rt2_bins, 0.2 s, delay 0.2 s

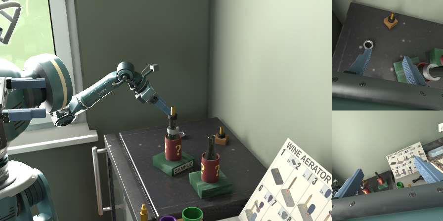R 380 12 497, 51 86 -7, 84 -51 -18, 110. L 121 641 184, 34 58 -74, 87 -50 1, 68. Base. Camera 1215 -411 877, -65 63 -42, 70 71 -2

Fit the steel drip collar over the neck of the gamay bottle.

0 128 128 128 128 128 128 0 120 146 99 127 128 141 98 128 128 128
